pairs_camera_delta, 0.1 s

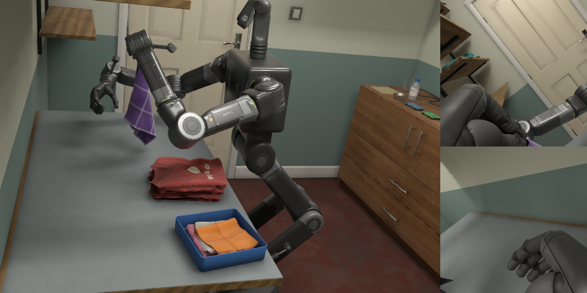R -432 -156 1801, 51 76 -40, -75 17 -64, 44, tips 15 17 124, 21 76 126, 4 76 125, -13 76 122, -27 79 109. L -273 -312 1632, -20 47 86, 4 88 -47, 0, tips 16 -42 126, 21 -52 126, 4 -48 125, -13 -47 122, -27 -49 109. Base. Camera 784, 13 -91 -40

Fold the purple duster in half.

R: position x=+0 y=+0 z=+0 thumb thumb_x=+0 thumb_y=+1 thumb_z=+0 index index_x=+0 index_y=+0 index_z=+0 middle middle_x=+0 middle_y=-1 middle_z=+0 ring ring_x=+0 ring_y=-1 ring_z=+0 little little_x=+0 little_y=-1 little_z=+0 | L: position x=+0 y=+0 z=+0 thumb thumb_x=+2 thumb_y=-28 thumb_z=-11 index index_x=-2 index_y=+17 index_z=-6 middle middle_x=+1 middle_y=+6 middle_z=-3 ring ring_x=+0 ring_y=+0 ring_z=+0 little little_x=+0 little_y=+0 little_z=+0 | base forward=+0 left=+0 turn_left=+0.0
